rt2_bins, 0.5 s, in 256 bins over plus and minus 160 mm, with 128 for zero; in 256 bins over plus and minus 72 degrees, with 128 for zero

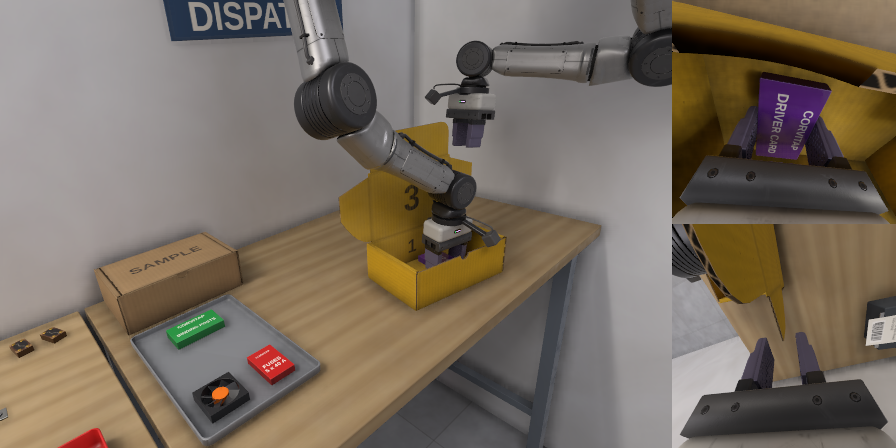R 256 -95 1100, -13 8 -99, 79 61 -6, 30. L 113 -39 867, 4 4 -100, -62 79 0, 57. Base. Camera -725 72 1321, 91 14 -39, 12 -99 -6

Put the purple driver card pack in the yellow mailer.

0 128 128 128 128 128 128 173 128 128 127 128 128 128 58 128 128 128
